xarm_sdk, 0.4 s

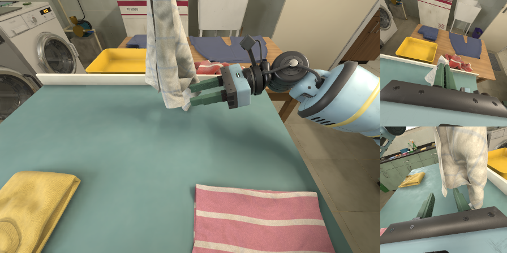R 559 -12 913, 0 96 -27, 100 0 -1, 46. L 594 59 1171, 83 0 -55, 0 -100 -1, 2. Base. Head 0 48. Camera 240 0 1148, 67 0 -74, 0 -100 0
right.set_servo_cartesian([559.4, -12.4, 913.1, -178.3, -74.2, 88.5])
right.set_gripper_position(352)
left.set_servo_cartesian([593.8, 59.0, 1170.7, -179.4, -56.4, -0.7])
left.set_gripper_position(14)
base.move(0.0, 0.0, 0.0)
head.move(0.0, 48.1)

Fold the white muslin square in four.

right.set_servo_cartesian([558.3, 23.3, 904.6, -178.6, -74.1, 88.8])
left.set_servo_cartesian([593.7, 59.0, 1170.7, -179.4, -56.4, -0.8])
left.set_gripper_position(0)
